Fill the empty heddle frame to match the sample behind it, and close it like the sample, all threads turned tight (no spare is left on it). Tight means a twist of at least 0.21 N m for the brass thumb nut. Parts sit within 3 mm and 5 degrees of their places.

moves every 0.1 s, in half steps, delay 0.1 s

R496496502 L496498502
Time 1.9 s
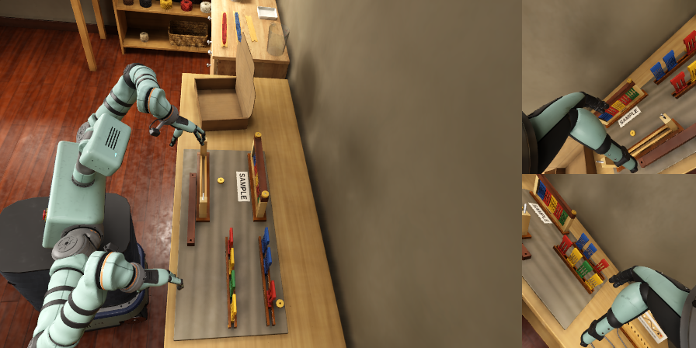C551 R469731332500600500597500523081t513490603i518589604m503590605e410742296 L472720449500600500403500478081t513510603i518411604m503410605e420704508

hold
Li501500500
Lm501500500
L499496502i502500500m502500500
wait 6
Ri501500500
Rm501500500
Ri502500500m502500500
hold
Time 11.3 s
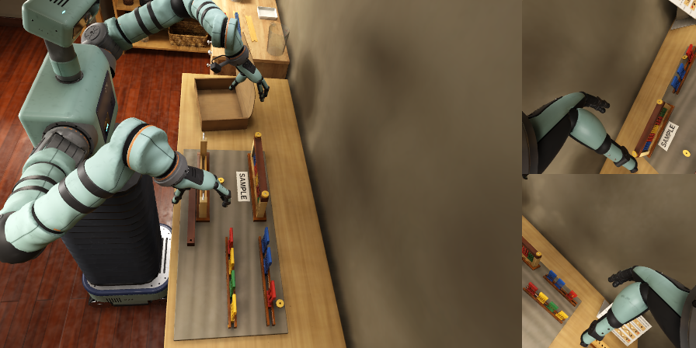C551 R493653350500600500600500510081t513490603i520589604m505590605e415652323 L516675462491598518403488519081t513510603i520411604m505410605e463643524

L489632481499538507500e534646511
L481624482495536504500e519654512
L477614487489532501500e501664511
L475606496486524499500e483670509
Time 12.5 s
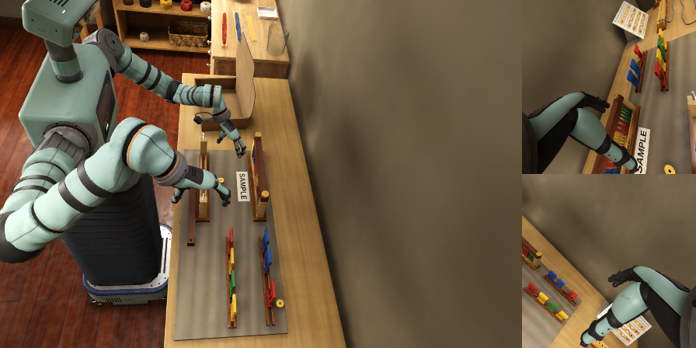C551 R493653350500600500600500510081t513490603i520589604m505590605e415652323 L507741468500600500415500552081t513510603i520411604m505410605e445735527

L483538548500486500500e445542493
L486528537502488501500e461528492
L490516525502492501500e476516494
hold
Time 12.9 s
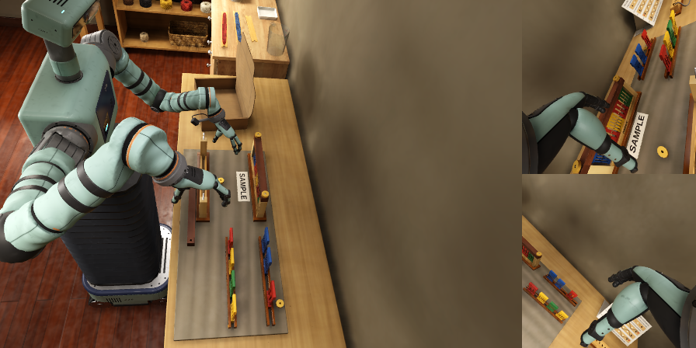C551 R492653350500600500600500510081t513490603i520589604m505590605e415652323 L503750478500600499410501543081t513510603i520411604m505410605e433745525

L498500503
hold
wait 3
L496496502
L496494502
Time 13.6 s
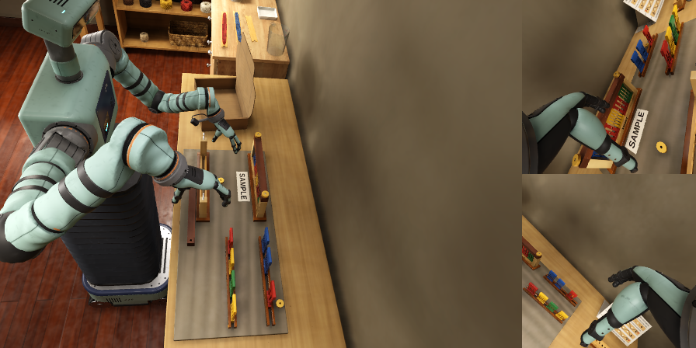C551 R493653350500600500600500510081t513490603i520589604m505590605e415652323 L503751479500600500409500541081t513510603i520411604m505410605e431746525

L498494503
L498496503
hold
hold
hold
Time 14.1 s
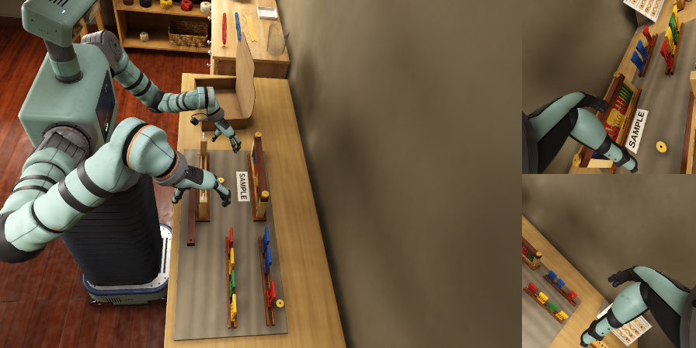C551 R493653350500600500600500510081t513490603i520589604m505590605e415652323 L503751480500600500409500541081t513510603i520411604m505410605e431746525

R495498494498500499500
R489502471496502495500
R483508444496502489500
R477518419494502485500
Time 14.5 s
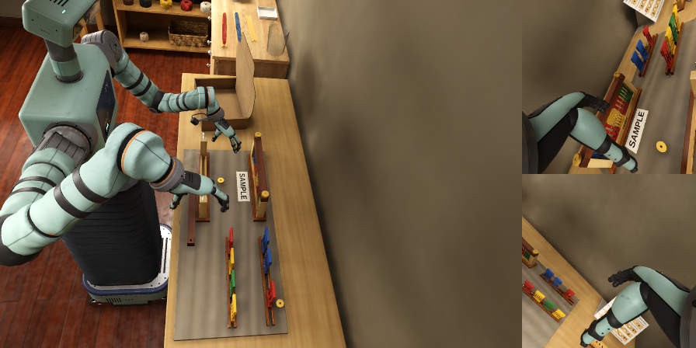C551 R492654345503600499600497509081t513490603i520589604m505590605e414653322 L503751480500600500409500541081t513510603i520411604m505410605e431746525

R473534401492504484500e462574473
R474556394492502481500e465606473
R483580401492496481500e475628480
R498606420489492484500e489642494
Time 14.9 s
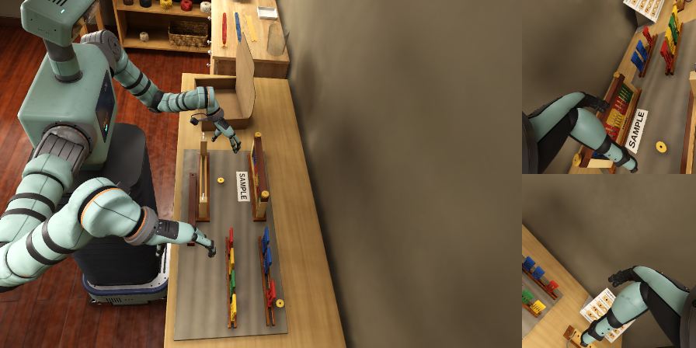C551 R488664322517598494598483508081t513490603i520589604m505590605e405670316 L502751479500600500409500541081t513510603i520411604m505410605e431746525

R521624453489486484500e513652510
R551634494491478485500e542658530
R579642538501482493500e563638543
R596648579515492509500e566600546
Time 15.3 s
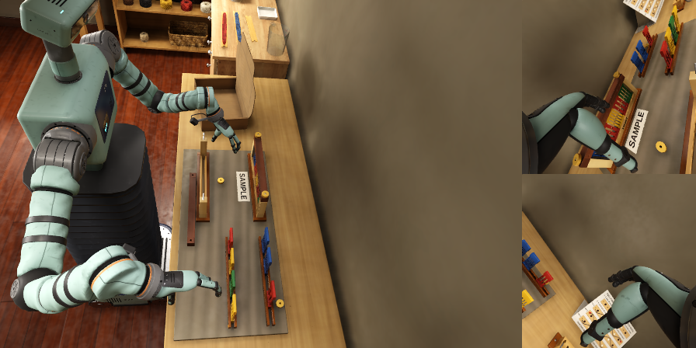C551 R494689314529595491594474520081t513490603i520589604m505590605e409704319 L502751479500600500409500541081t513510603i520411604m505410605e431746525

R595648606522500520500e561574545
R580650612517506523500e558568553
R558654608509514527500e553576566
R540640605502516527500e548572572
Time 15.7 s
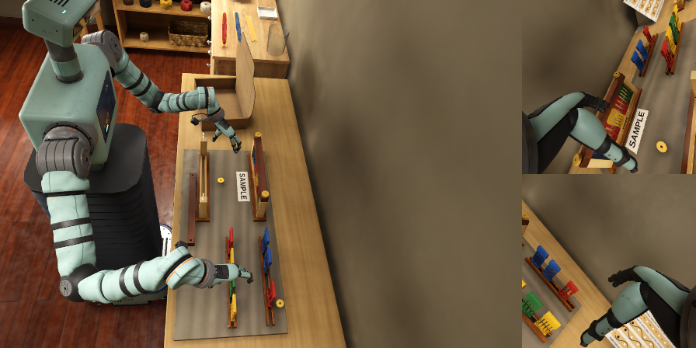C551 R514724336517599503597483520081t513490603i520589604m505590605e423723330 L503751480500600500409500541081t513510603i520411604m505410605e431746525

R528608598497512520500e539556568
R517570579496508512500e527538554
R508538552497504508500e517522533
R502516524
